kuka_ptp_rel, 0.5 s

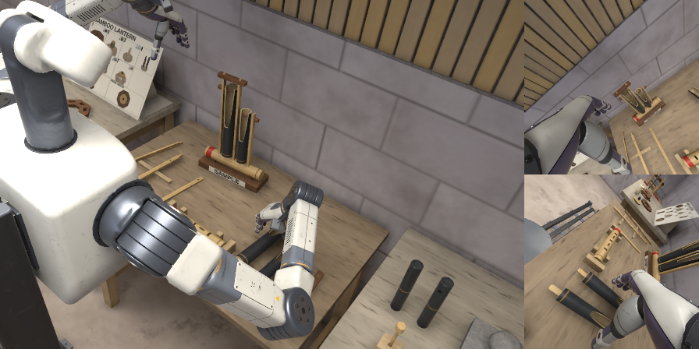R joints 32 32 -35 89 64 -81 -60, 529 -179 149, 8 -17 -98, 4 99 -16, 96, tips 15 -12 123, 21 106 124, 4 106 125, -13 107 122, -28 104 102. L joints 90 53 -57 106 70 -97 45, 562 261 555, 0 0 -100, -100 0 0, 96, tips 15 12 123, 21 -106 124, 4 -106 125, -13 -107 122, -28 -104 102. Torso joints 786. Base. Camera -249 -607 1133, 64 41 -65, 61 -79 10

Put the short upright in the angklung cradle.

R: PTP_REL {A1 0.30, A2 -0.23, A3 0.49, A4 -0.84, A5 1.59, A6 -2.64, A7 1.27}
L: PTP_REL {A1 0.07, A2 -0.06, A3 0.01, A4 -0.12, A5 0.02, A6 -0.05, A7 -0.06}
L: SET_middle({middle_x 0.0, middle_y 1.0, middle_z 0.0})
